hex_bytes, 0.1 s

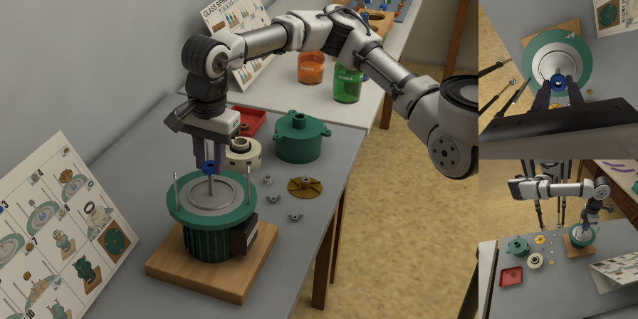R -64 600 849, -1 100 0, -89 -1 46, 30. Base. Camera 845, -1 57 82, 100 1 0

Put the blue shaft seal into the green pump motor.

8007FA818802801723C2D800800800
